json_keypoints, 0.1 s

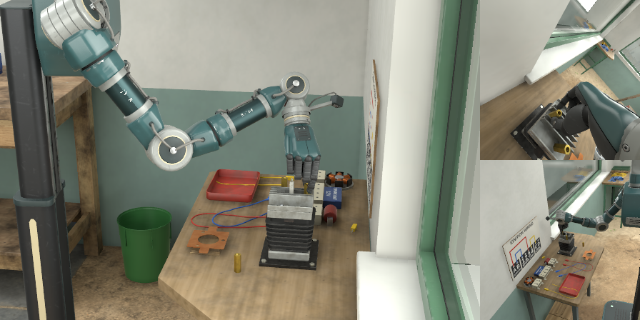R 574 -140 183, 0 2 -100, 19 -98 -1, 9, tips 16 30 124, 15 64 125, 7 43 73, -10 40 65, -22 39 59. Base. Camera 474 -1678 829, -3 93 -36, 100 4 0
{"arm": {"points": [573.8, -141.7, 302.7, 571.6, -125.8, 182.9, 577.1, -153.9, 182.5], "thumb": [15.6, 29.6, 124.4], "index": [15.1, 63.9, 125.2], "middle": [6.8, 42.6, 73.0], "ring": [-9.9, 40.2, 65.3], "little": [-21.7, 39.2, 59.4]}, "base": [0.0, 0.0, 0.000]}

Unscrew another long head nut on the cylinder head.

{"arm": {"points": [572.4, -138.1, 301.1, 570.2, -123.9, 181.1, 573.0, -152.3, 181.1], "thumb": [15.4, 29.4, 124.4], "index": [14.6, 63.5, 125.1], "middle": [5.8, 43.5, 73.8], "ring": [-10.0, 40.2, 66.1], "little": [-20.9, 38.7, 59.5]}, "base": [-0.1, 0.0, 0.000]}
